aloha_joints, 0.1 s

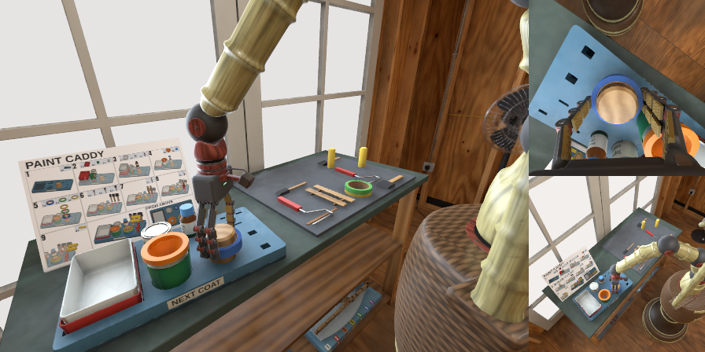R joints -58 23 30 89 0 37 2, 336 501 925, 0 1 -100, -83 56 0, 95. Torso joints 265. Base. Camera -153 516 1278, 89 -24 -38, -27 -96 -4
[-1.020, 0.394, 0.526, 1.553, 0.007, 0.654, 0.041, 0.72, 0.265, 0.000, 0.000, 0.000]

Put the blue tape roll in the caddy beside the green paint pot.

[-1.020, 0.422, 0.542, 1.544, 0.007, 0.617, 0.040, 0.70, 0.265, 0.000, 0.000, 0.000]
